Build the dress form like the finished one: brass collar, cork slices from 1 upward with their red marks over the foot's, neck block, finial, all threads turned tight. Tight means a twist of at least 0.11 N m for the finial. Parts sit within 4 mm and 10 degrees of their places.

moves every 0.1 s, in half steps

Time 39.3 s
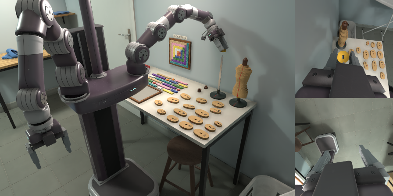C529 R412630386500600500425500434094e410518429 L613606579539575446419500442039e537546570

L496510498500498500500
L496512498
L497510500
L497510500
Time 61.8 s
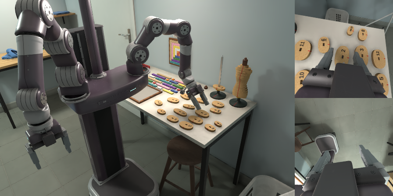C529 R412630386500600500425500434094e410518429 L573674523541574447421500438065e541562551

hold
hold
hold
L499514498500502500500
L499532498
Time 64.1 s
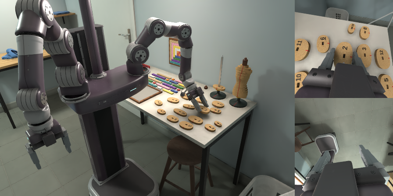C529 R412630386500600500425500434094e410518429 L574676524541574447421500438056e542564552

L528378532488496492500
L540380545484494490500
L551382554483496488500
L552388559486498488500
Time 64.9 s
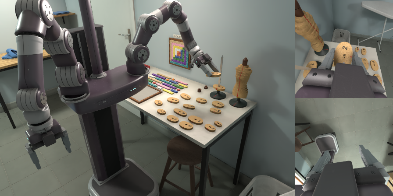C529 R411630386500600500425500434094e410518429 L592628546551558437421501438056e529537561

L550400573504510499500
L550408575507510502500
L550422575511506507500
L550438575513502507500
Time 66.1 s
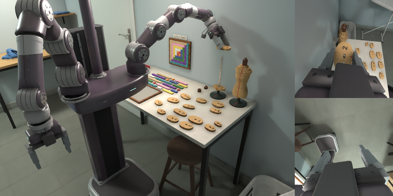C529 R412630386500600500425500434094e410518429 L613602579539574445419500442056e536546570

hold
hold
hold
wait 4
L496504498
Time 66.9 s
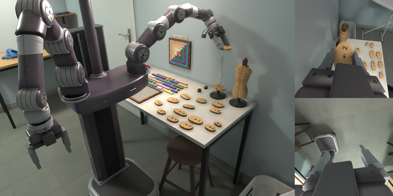C529 R412630386500600500425500434094e410518429 L614602579539574446419500442056e537546570

L497510500
L497512500
L498514501
L497514500
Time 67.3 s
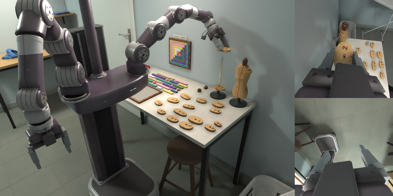C529 R412630386500600500425500434094e410518429 L613605579539574446419500442056e537547571

L497512500
L497512500
L497512500
L497512500
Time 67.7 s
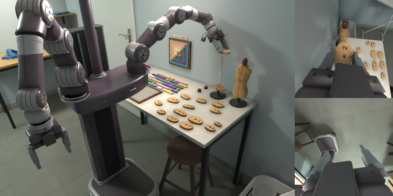C529 R412630386500600500425500434094e410518429 L613608579539574445419500442056e537548571

L499512498
L499514498
L497514500
L497512500
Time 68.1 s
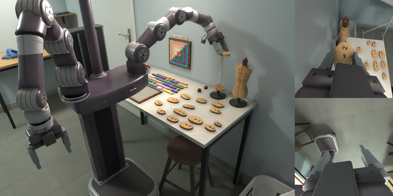C529 R412630386500600500425500434094e410518429 L613612579539574445419500442056e538549571

L497512500
L497512500
L497512500
L499510498
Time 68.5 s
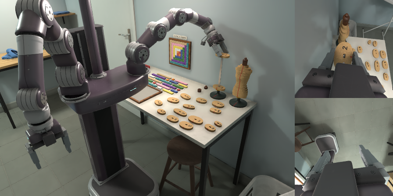C529 R412630386500600500425500434094e410518429 L613614579539574445419500442056e538550572

L499506498
hold
L497498500
L497498500
hold
L497502500
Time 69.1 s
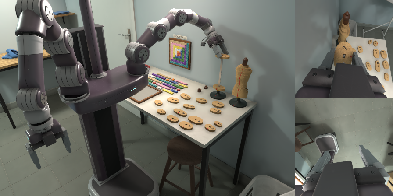C529 R412630386500600500425500434094e410518429 L613616579539574446419500442056e538551572

L497520500
L499544498
L499574498
L499594498
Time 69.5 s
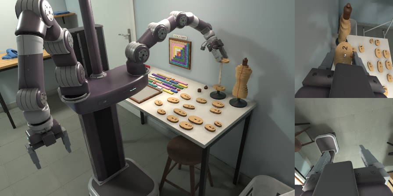C529 R412630386500600500425500434094e410518429 L613625579539574445419500442056e540555573

L497606500
L497608500
L497608500
L499606498
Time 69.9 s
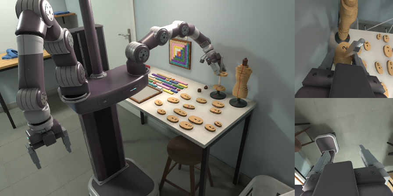C529 R412630386500600500425500434094e410518429 L613648579538574445418499442056e543570575

L499594498
L499578498
L497554500
L497534500
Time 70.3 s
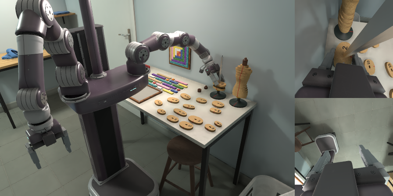C529 R412630386500600500425500434094e410518429 L613666579538574445418499442056e544584576

L497518500
L499510498
hold
hold
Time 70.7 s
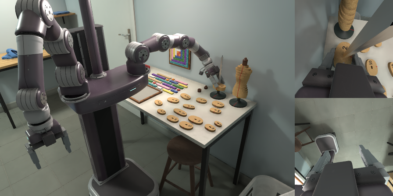C529 R411630386500600500425500434094e410518429 L613668579539574445419500442056e545587576

hold
L497500500500500500510
L497500500500500500509
hold
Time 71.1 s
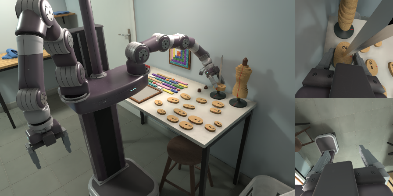C529 R412630386500600500425500434094e410518429 L613669579539574445419500442065e544587576

hold
L494486505
L485470517
L467452529497496500500
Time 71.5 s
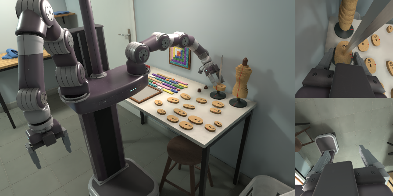C529 R412630386500600500425500434094e410518429 L611665581539574445419500442065e544584577

L445440534489490499500
L426446510479482499503
L420470469472472500500
L425492437472470500500
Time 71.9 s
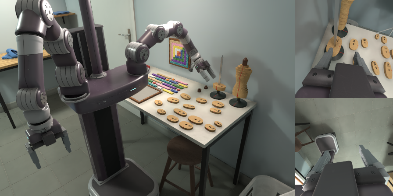C529 R411630386500600500425500434094e410518429 L596657580549565442429491430068e536569581

L437502420479476499500
L445508408486482501500
L448514399487484503500
L446520390490486503500
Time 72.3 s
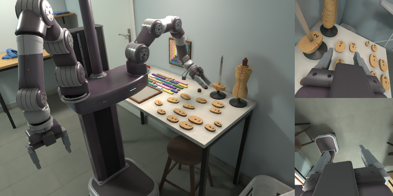C529 R412630386500600500425500434094e410518429 L585659559558558443440483422068e532561576

L444524384494490505500
L442526385498494507500
L442528385503498508500
L442530385511504507500
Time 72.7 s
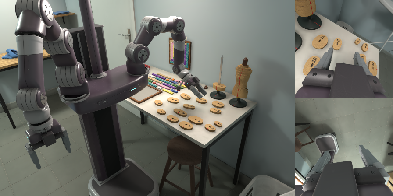C529 R412630386500600500425500434094e410518429 L574665535557562446444481419068e535560565

L440534386519512505500
L444534397522518503500
L449530413523522500500
L459524433522520498500
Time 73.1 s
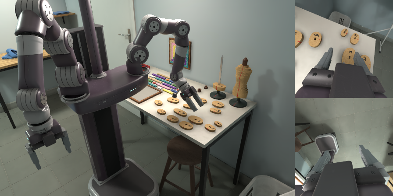C529 R412630386500600500425500434094e410518429 L563672514550571450434493425068e539561547

L474516454516516498500
Re499500498 L483510472509512498500e494504467
L490506485506508498500
L491502489504506499500
